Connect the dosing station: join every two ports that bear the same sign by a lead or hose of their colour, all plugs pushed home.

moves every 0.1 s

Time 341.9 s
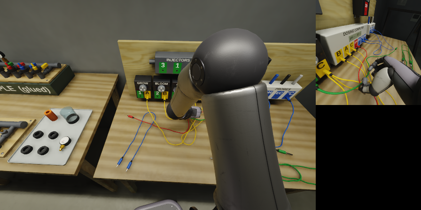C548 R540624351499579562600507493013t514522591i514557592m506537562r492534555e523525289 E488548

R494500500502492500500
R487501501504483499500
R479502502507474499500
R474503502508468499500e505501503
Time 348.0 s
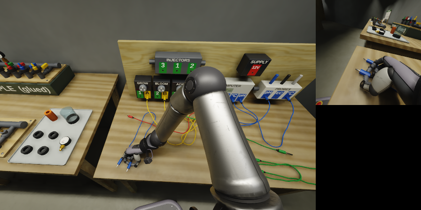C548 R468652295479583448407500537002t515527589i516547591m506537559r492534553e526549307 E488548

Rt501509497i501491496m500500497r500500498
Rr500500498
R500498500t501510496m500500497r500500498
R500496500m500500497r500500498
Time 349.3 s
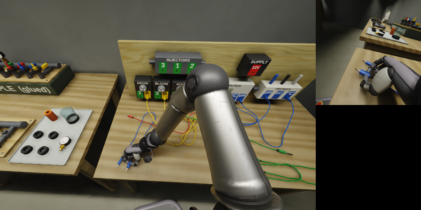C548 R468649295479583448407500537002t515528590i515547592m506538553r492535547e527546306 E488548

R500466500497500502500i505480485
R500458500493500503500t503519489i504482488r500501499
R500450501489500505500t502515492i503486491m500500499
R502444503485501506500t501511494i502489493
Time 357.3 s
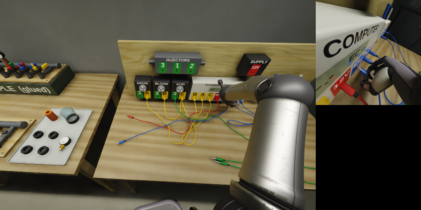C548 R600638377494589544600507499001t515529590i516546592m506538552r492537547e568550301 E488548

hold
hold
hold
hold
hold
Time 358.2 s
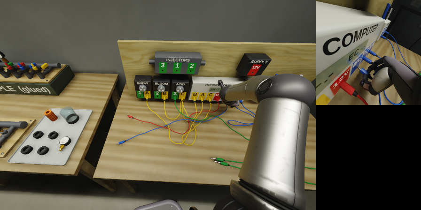C548 R599638376494589544600507499001t516529590i516546592m506538552r492537547e568549301 E488548

R500500499t502517491i504484489m500500499r500500499
R500499501t502512494i503488492
R500499503t501510495i502489493
R499499504
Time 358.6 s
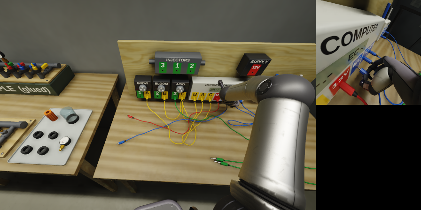C548 R600639377494590544600507499002t517528591i516546592m506538552r492537546e568549301 E488548

Rt501512494i503488492m500500501r500500501
Rt501514493i502485490
R499498503t502517491i503484488
Rt503519490i505482487
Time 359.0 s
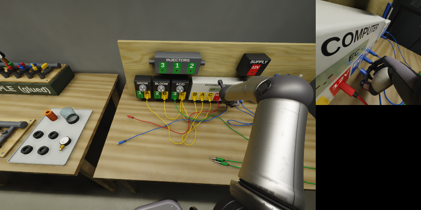C548 R600639377494590544600507498002t516528590i515547592m506538552r492537547e568550301 E488548

Rt503521488i505481485
Rt504523486i506479483
hold
Rt504522486
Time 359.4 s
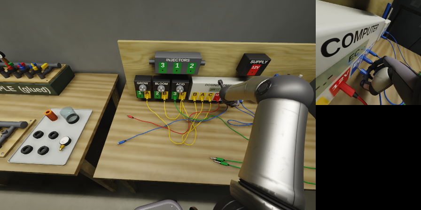C548 R600639377494590544600507498001t515529590i515547592m506538552r492537547e568550301 E488548

hold
R498499500
R498499497
R498498496
R498496496
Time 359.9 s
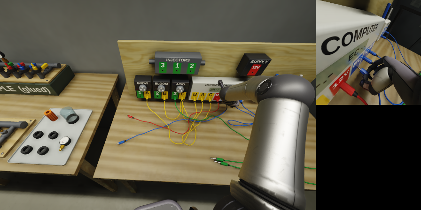C548 R599639376494589544600507499001t517528590i515546592m506538552r492537547e568549301 E488548

R498496498t501518490i504483487
R498497501t501513493i503486490m500500499r500500499
R499499503t500510496i502489493
R499499504
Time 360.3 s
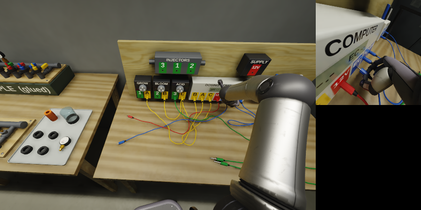C548 R599638377494590544600507499002t516528591i516546592m506538552r492537546e568549301 E488548

Rt501511495i502488492
R499498503t502514493i502486490m500500501r500500501
Rt503516491i502484488
Rt504519489i504483486
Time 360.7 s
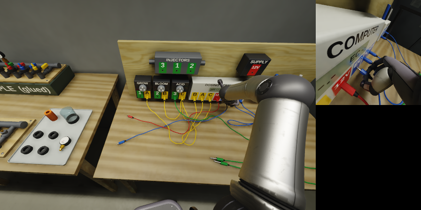C548 R599638377494590544600507499002t515528591i516546592m506538552r492537547e568549301 E488548

Rt504521488i505481485
Rt504523486i505479483
R499499501
R498499498
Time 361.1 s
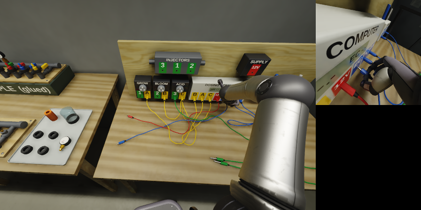C548 R599638377494589544600507499001t515529590i515546592m506538552r492537547e568549301 E488548

R498499495i505479482
R498500495
R499501496t504520488i505481485
R499500500t503515492i504484489m500500499r500500499
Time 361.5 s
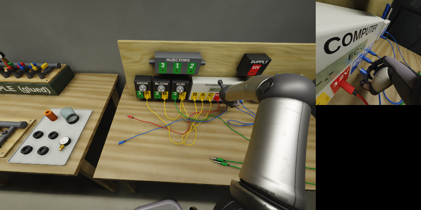C548 R599638376494589544600507499001t516529591i516546592m506538553r492537547e568548300 E488548

R499500502t501511495i502488492
R499499504t500510495i502489493
R500499503
R500498503t501511495i501488492m500500501r500500501
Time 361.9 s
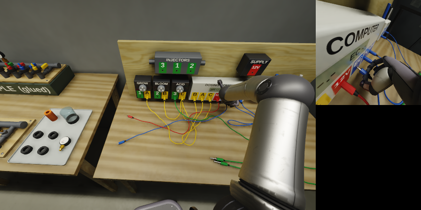C548 R599638377494590544600507498002t515528591i517546592m506538552r492537546e568549301 E488548

Rt502514493i501486490
Rt503516491i502484488
Rt504519489i503482486
Rt504521488i504481484
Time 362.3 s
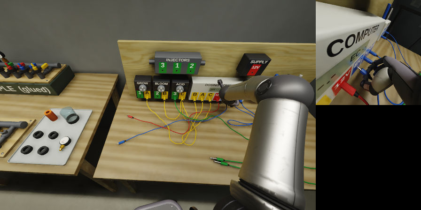C548 R599638377494589544600507499002t515528590i516546592m506538553r492537547e568550301 E488548

Rt504523486i505479482
hold
R498499498t504522486
R498499492
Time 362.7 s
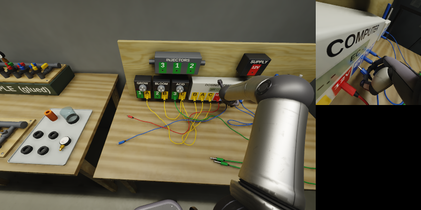C548 R599638377494589544600507499001t516529590i516546592m506538553r492537547e568550301 E488548

R498498482
R498497470t502521488i505481484e496479491
R498496461t501516491i504484488m500500499r500500499
R498495456t500512494i503488491
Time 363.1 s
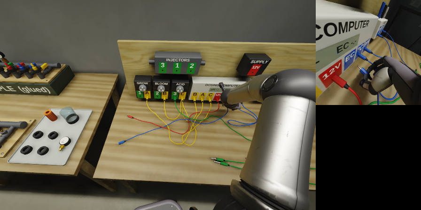C548 R599638369494589544600507499001t517528591i516546592m506538552r492537547e567544298 E488548

R498496463i503488492
R498497477t500514493i503486490
R498498490500500500500t501516491i504484488m500500501r500500501
R499499497t501512494i503487491
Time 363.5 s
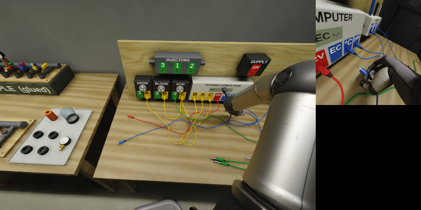C548 R598637360494589545600507499002t516528591i516546592m506538552r492537546e567538295 E488548

Rt501510495i503489492
hold
R500499501499500500500
R501500509494499502500
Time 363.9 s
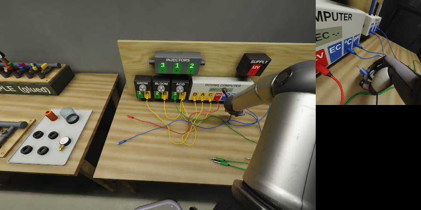C548 R598637360494589544600507499002t517528590i515546592m506538553r492537547e567538295 E488548

R501500519488497505500
R501501527483496507500
R501502531482495508500t500512495i503488492
R501502529485496507500t500514493i503486490
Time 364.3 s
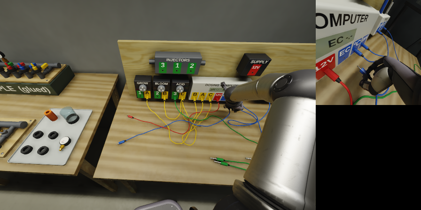C548 R599638368487595529599513500002t517528590i516546592m506538553r492537547e571545297 E488548

R501502526t501517491i504484488
R500500517496498502500t501519490i504482487
Rt502521488i505481484
Rt502520489i505481485
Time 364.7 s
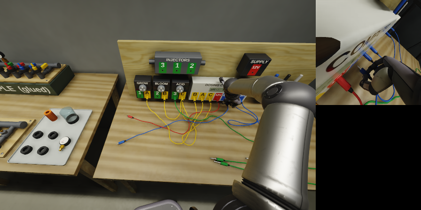C548 R599638374483596521598517502001t516528590i516546592m506538553r492537547e573553300 E488548

Rt501515492i504484488m500500499r500500499
Rt500510495i503488492
hold
R499499500501500500500
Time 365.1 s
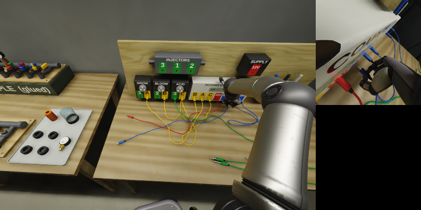C548 R599638374483596521598517502002t516528591i515546592m506538552r492537546e573553300 E488548

R499499502503499500500m500500501
R500500504504498500500
R500499505
R500499506
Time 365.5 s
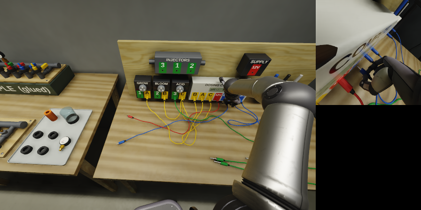C548 R599638376482596524598517504002t516528591i515546592m506538553r492537546e573554300 E488548

R500499505
R499499504
R499499502
hold
